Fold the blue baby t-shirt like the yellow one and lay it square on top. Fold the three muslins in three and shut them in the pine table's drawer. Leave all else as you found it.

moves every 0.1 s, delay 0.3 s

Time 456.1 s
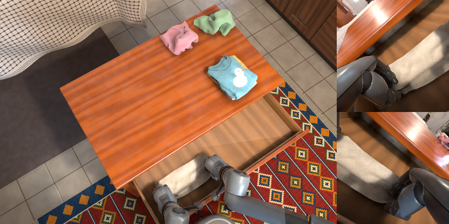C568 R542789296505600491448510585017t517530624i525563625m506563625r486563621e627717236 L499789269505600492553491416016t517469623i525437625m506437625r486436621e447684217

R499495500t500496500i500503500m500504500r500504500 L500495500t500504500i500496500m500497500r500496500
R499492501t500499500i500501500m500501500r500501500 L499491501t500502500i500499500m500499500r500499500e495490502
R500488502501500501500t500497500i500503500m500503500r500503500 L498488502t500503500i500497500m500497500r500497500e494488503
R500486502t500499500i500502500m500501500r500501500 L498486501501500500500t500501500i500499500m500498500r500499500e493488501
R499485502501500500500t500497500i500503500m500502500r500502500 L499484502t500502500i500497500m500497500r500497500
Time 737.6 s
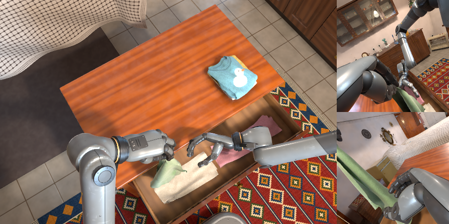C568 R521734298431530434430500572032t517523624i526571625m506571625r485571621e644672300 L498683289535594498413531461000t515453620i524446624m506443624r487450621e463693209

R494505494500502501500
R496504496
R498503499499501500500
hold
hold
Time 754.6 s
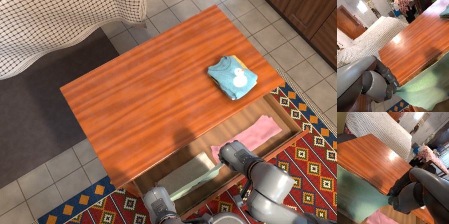C568 R544715292499600501449498586000t517547621i524555625m506553624r487548621e620722238 L495715263500600501551501414000t515452620i524446624m506444625r487451621e513723172

R497513507502500501500 L496513507502501501500
R496512508502500501500 L495513508502500502500
R495512509502500501500 L494512509502499502500
R494511510502500502500 L494511510502500501500
R494511511503500502500 L493511511503500501500
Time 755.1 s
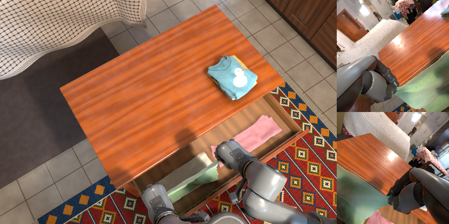C568 R542722296497600504449495586000t517547621i524555625m506553624r487548621e625722239 L493722267498600504551505414000t515452620i524446624m506444625r487451621e508722167

R494511512 L493511511503500502500
R494510512502500501500 L493511510502500502500
R493510511503500502500 L493510511502500501500
R494510511 L493510511502500501500
R494510512502500501500 L494510511502500501500
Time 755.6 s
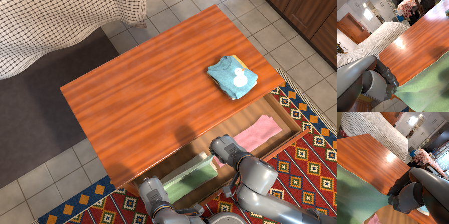C568 R539728302495600508449490586000t517547621i524555625m506553624r487548621e626721240 L490727273495599509551510414000t515452620i524446624m506444625r487451621e507721167

R494510511503500501500 L494510510503500502500
R494511511503500502500 L493511510t506478488
R494510511502500502500 L493511510502500501500
R494510511502500501500 L494510511503500501500
R494510511502500501500 L494510511503500502500
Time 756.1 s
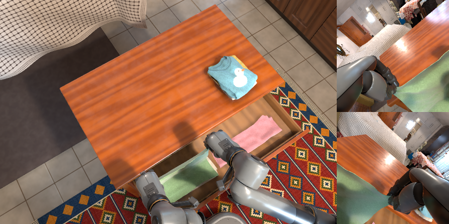C568 R535733308493599513449485585000t517547621i524555625m506553624r487548621e625721242 L486733279492599513550515415000t515452620i524446624m506444625r487451621e506722168

R494510511503500502500 L493510510
R494510511 L493510510502500501500
R494510511502500501500 L494510510503500501500
R494509510502500501500 L494510510502500502500
R495509510503500501500 L493509510502500502500
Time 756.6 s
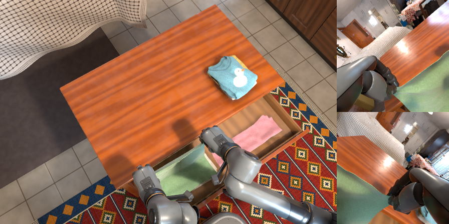C568 R531738314490598516450481584000t517547621i524555625m506553624r487548621e624721243 L482738285490598516550519415000t515452620i524446624m506444625r487451621e505722171

R495508509 L494508509
R496506507501501501500 L496507507502500501500
R497504505501501501500 L497505504
R498503504501500501500 L498504502
L499502501
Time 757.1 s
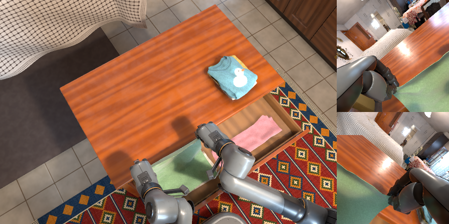C568 R528742319489597520450477584000t517547621i524555625m506553624r487548621e622722246 L479742291488597520550523416000t515452620i524446624m506444625r487451621e504722173

hold
hold
hold
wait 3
R502501499 L501501499
R503501497 L502501497499500500500
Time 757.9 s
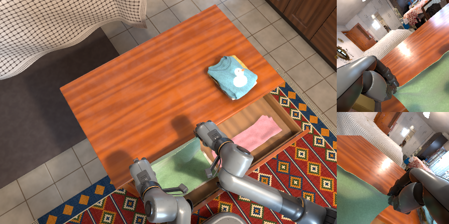C568 R527743321488597520451476584000t517547621i524555625m506553624r487548621e621722246 L479743292488597521549524416000t515452620i524446624m506444625r487451621e504722174

R504501494499500499500 L503501494498500499500
R505500492498500498500 L504501492498500499500
R506500490497500498500 L506501490497500499500
R507501488497500498500 L507500488496499498500
R508501487496500498500 L507501487496499498500
R508501487496500498500 L507501487496500498500
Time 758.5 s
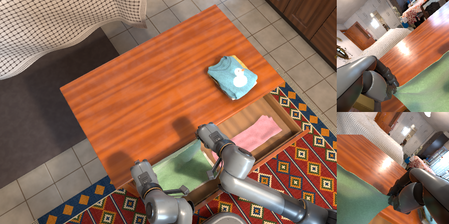C568 R529743318489598519450478584000t517547621i524555625m506553624r487548621e623722245 L480743289489598519550522416000t515452620i524446624m506444625r487451621e505722173

R507502488496500497500 L507502488496500498500
R507503488496500497500e504500498 L507503488496500498500e499499493
R507504488497500498500e505499497 L507505488496500497500
R507507488497501498500e505499495 L507507488496500497500
R507509488496501498500e504499494 L507509488496500498500
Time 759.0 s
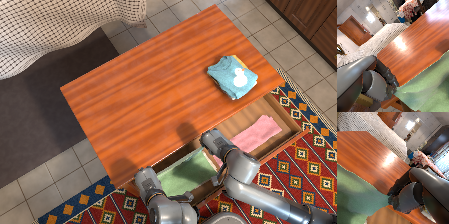C568 R533743311493599512449486585000t517547621i524555625m506553624r487548621e625721241 L484743282493599512551514415000t515452620i524446624m506444625r487451621e507722169

R507510489496500497500e504500494 L507510488496500498500
R507511489496499497500 L506511488496500498500
R507512489496500497500 L506511489496500498500
R507511489496500498500 L507511489496500498500
R507511490496500498500 L507511489496500497500
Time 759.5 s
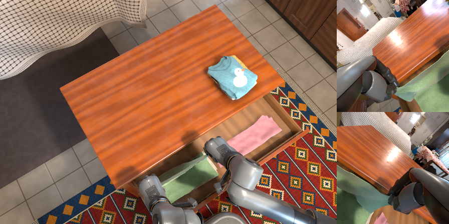C568 R537746304497600505449494586000t517547621i524555625m506553624r487548621e628721238 L488747275497600504551505414000t515452620i524446624m506444625r487451621e508721165

R507511490496500497500 L506511489496500497500
R506511490495500497500 L506511489495500498500
R506511490495500497500 L506511490495500498500
R506511490495500497500 L505512490495500497500
R506512490495500497500 L505512490495500497500
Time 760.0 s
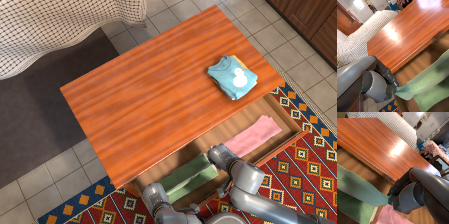C568 R541752298502600498449503586000t517547621i524555625m506553624r487548621e630720235 L492752269502600497551497414000t515452620i524446624m506444625r487451621e510721162

R506512491495500497500 L505512490495500497500
R506513491495500496500 L505513491495500497500m500511495
R505513492495500496500 L505513492494500497500
R504513493495500497500 L504513492494500496500
R504513493495500497500 L504513493495500497500
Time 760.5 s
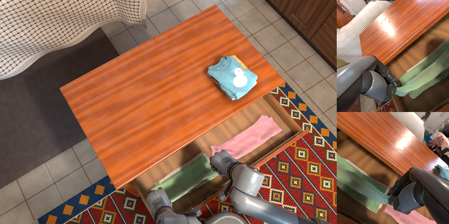C568 R544758292507599488449514585000t517547621i524555625m506553624r487548621e631720233 L495758263507599488551486415000t515452620i524446624m506444625r487451621e511720160

R504512494495500497500 L503512494496500497500
R503509496496500498500 L503509496496500498500
R502507497497500498500 L501507497497500499500
R501506498 L501505498498500499500
R501503499499500499500
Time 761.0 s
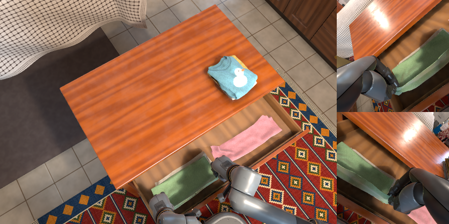C568 R547764288513597478450525583000t517547621i524555625m506553624r487548621e630720232 L498764259513597478549475417000t515452620i524446624m506444625r487451621e512720160

L500502499
hold
R500501501
hold
R499501502 L499501501499500500500
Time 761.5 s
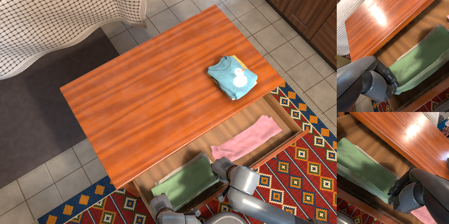C568 R547766286515596475451529582000t517547621i524555625m506553624r487548621e629720232 L499766258515596475549471418000t515452620i524446624m506444625r487451621e512721160

R498502503 L498501503
R498502504499501500500 L498502504499500499500
R497502505 L497502503
R497503505499500499500 L497502503
R497503504 L497502504
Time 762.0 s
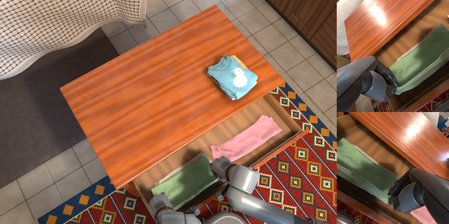C568 R547767287515596475451529582000t517547621i524555625m506553624r487548621e629721233 L498766258515596474549471418000t515452620i524446624m506444625r487451621e512721161

R497502505 L497502504499500500500
R498502505 L498502504
R498503505 L498502504
R497502505 L498502504
R497502505 L497502504
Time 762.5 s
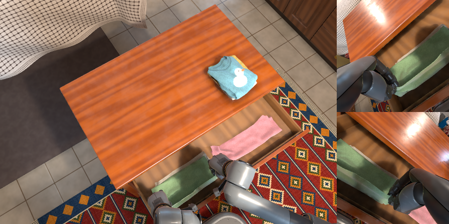C568 R545767290515595474452530582000t517547621i524555625m506553624r487548621e626721235 L497767260516595473549469418000t515452620i524446624m506444625r487451621e511721164

R498503504 L497502504
R498503504 L498503503
R498502505 L498503503
R497502505 L497502504501500500500
R497502505501500501500 L497502504
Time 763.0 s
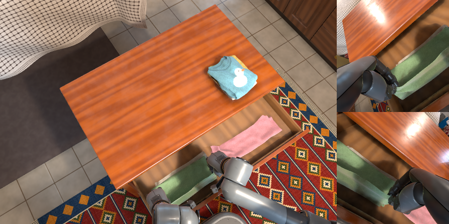C568 R544768292515595474452530582000t517547621i524555625m506553624r487548621e624722237 L496767263516595473549469418000t515452620i524446624m506444625r487451621e510722167

R498503505 L497502504
R498503505501500500500 L497502504501500501500
R498503505501500500500 L497503504
R498502504 L497503504
R497502504501500501500 L497503504501500501500
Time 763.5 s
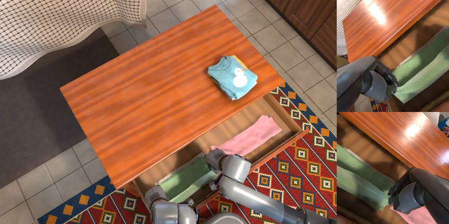C568 R542769295515596475451529582000t517547621i524555625m506553624r487548621e623722239 L494768265516595474549470418000t515452620i524446624m506444625r487451621e509722168

R497503505 L497503504
R498503505501500501500 L497503504
R498503505 L497502504501500501500
R498503505502500500500 L498502504502500501500
R498503504 L498503504
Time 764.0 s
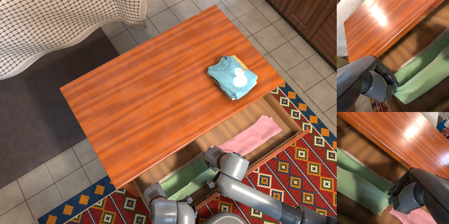C568 R541770298514596476451528583000t517547621i524555625m506553624r487548621e622722240 L493769267514596476549472418000t515452620i524446624m506444625r487451621e509722170

R498503504501500501500 L497503504
R498503505501500501500 L497503504501500501500
R498503505 L497504504
R498503505501500501500 L497504504501500501500
R497503504502500501500 L497503504502500501500
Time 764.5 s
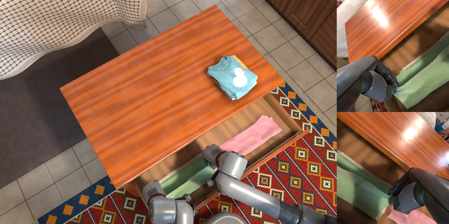C568 R539771300512597478451525583000t517547621i524555625m506553624r487548621e621722241 L491770270513597478550474417000t515452620i524446624m506444625r487451621e508722171

R498504504 L498503503
R498504504501500500500 L498504503501500501500
R498504504501500501500 L498504504
R498504504502500501500 L498504504501500501500
R499505504 L498504503502500501500
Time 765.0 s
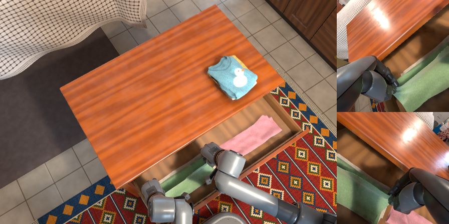C568 R538772303512597480451523584000t517547621i524555625m506553624r487548621e620722243 L490772272512597480550477417000t515452620i524446624m506444625r487451621e507722172

R498504504501500501500 L498504502
R498504504501500501500 L497505502501500501500
R498505504502500501500 L497505504
R498505504 L498505503501500501500
R498504504501500501500 L498504503502500501500
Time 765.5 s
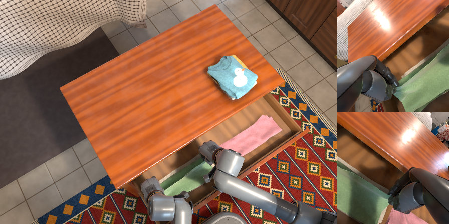C568 R536774305510598483450520584000t517547621i524555625m506553624r487548621e619722243 L489773274511598482550479416000t515452620i524446624m506444625r487451621e507722173

R499504503502500501500 L498504503502501501500
R499505503 L498505503
R498506503501500501500 L498505502501500501500
R498505504502500501500 L498505502502500501500
R499505503 L498505503502500501500
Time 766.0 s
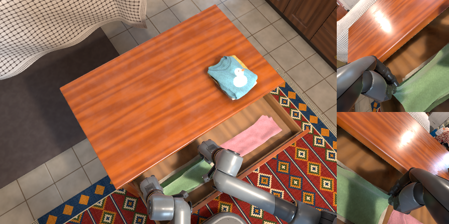C568 R535776307508599486450517585000t517547621i524555625m506553624r487548621e619722244 L488775276509598485550482415000t515452620i524446624m506444625r487451621e507722174

R499505502502500501500 L498505503502500501500
R499505503 L498505502
R499506503501500501500 L499506502501500501500
R499506503502500501500 L499506502502500502500
R499506502 L499505502
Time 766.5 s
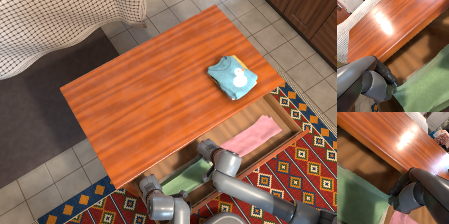C568 R534778309507599488449513585000t517547621i524555625m506553624r487548621e619722244 L487778278508599488550486415000t515452620i524446624m506444625r487451621e507722174

R499506502502500501500 L498505501501500501500
R499506502 L498506502502500501500
R499506502501501501500 L499506502
R499506502502501501500 L498506501501500501500
R499506502502500501500 L498506501502500501500r500501500
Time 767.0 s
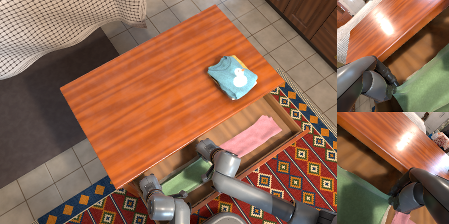C568 R534781310505599491449510586000t517547621i524555625m506553624r487548621e618722245 L486780279506599490550489414000t515452620i524446624m506444625r487451621e507722174

R499506501 L499506501
R499506502502500501500 L499505502501500501500
R500506501502500501500e504499503 L499505502502500502500e497499499
R500506501501500501500e506499506 L499505501e493499497
R500504501e505499506 L499504501e493499498
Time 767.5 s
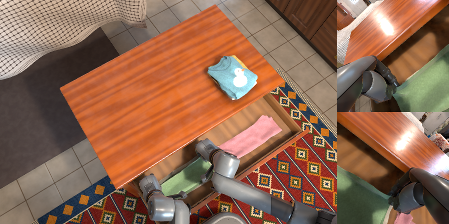C568 R533784311504600494450507586000t517547621i524555625m506553624r487548621e618722244 L486783280504600493551492414000t515452620i524447624m506444625r487451621e507722174

R500503501501500500500
hold
L500502499
hold
L500501499501500500500
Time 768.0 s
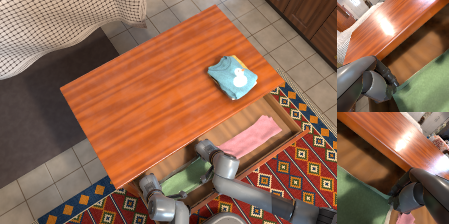C568 R533786312503600496449505586000t517547621i524555625m506553624r487548621e619722246 L485784281503600495551494414000t515452620i524447624m506444625r487452621e505722174

R500501500501500501500 L500502500502500501500
R500502500502500502500 L499503501502500502500
R500503500504500502500 L500503501503500502500
R501504501505500502500 L500503501505500503500
R500504500505500503500 L499504501506500503500
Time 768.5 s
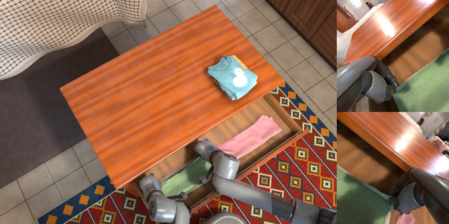C568 R532786312501600497449503586000t517547621i524555625m506553624r487548621e620722246 L485785281502600497551496414000t515452620i524447624m506444625r487452621e505722173

R500504500504500503500 L500504500505500503500
R500503500504500503500 L500503500504500502500
R500502500503500502500t504522488i498480491m500493496 L500503500504500501500t506480490i499516493m500510495r500499500
R500502500502500501500t502511495i499488495m500497498r500504500 L500502500503500501500t504491496i499509496m500506497r500496500
R500502501502500501500t500495501i500499498m500504500r499507500 L500502500t503507502i500498500m500499499r499490501
